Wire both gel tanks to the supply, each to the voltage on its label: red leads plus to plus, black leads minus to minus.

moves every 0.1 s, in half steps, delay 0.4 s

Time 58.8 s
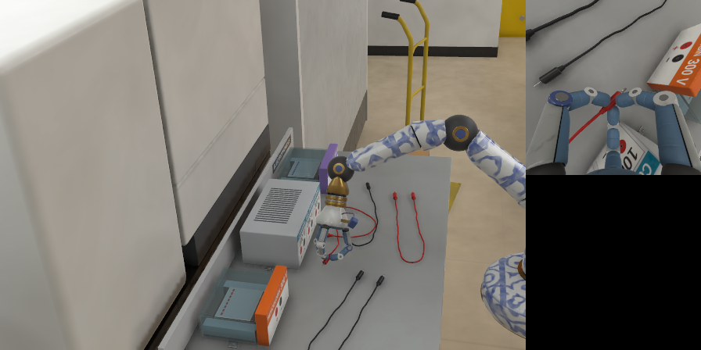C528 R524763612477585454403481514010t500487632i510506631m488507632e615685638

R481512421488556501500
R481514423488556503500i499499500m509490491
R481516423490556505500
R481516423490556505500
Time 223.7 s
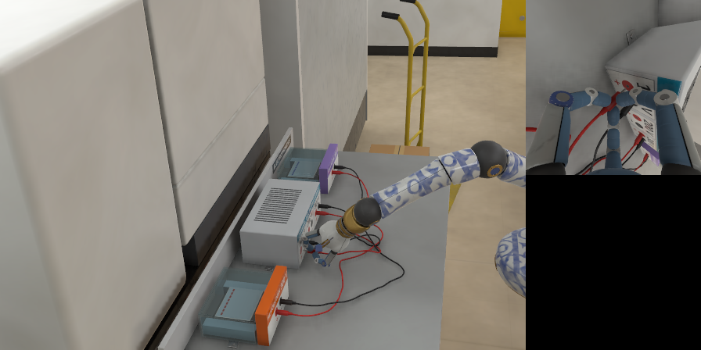C528 R515768633443572539484443581011t500487632i512506632m488507632e627693614

R498502504502500502500
R498500502
R498500500500500502500
hold
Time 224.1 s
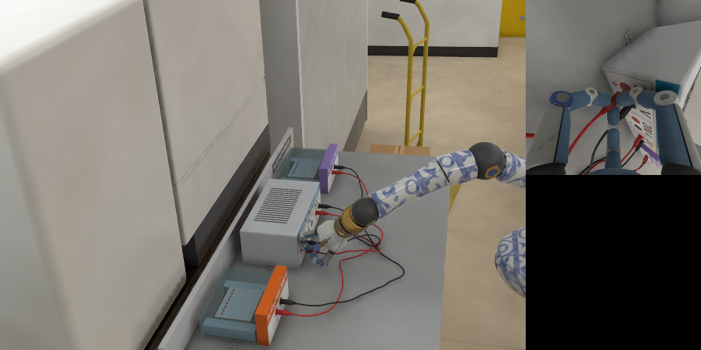C528 R514768634443572539484443581011t500487632i512506632m488507632e626695615

hold
hold
hold
hold
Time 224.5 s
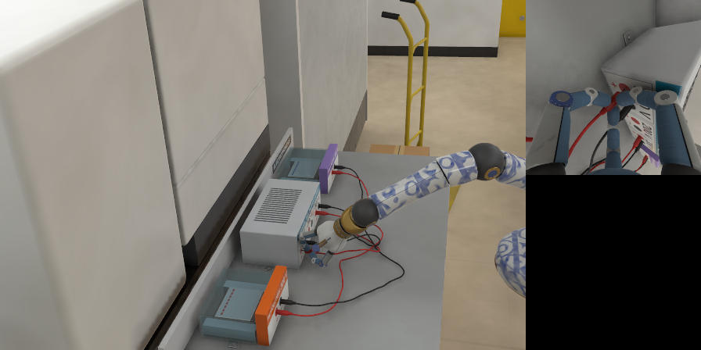C528 R514768634442571540485443581011t500487632i512506632m488507632e626695615

R500498500502500502500i498499499m508491493
R498496500t500510493i494497496m511489490
R498496500500500502500i493497496
R498498502500500504500m511489489
R498498500502500504500t499511492m513488488
R496498500502498504500t499511492i499499501m512488489
R496498502502498506500t499512491i499499501m513488487
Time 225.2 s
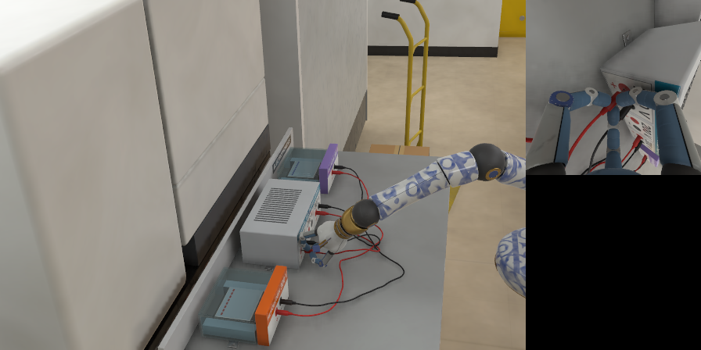C528 R514768634441570540485442580010t500488632i511506631m488507632e626695614

R496498502501498508500t499513490i498498500m515487485
R494500502501496508500t499515488i496497498m516486483
R494498502501496508500t499513490i498498500m515487485
Rt499514489i496498499m517486483
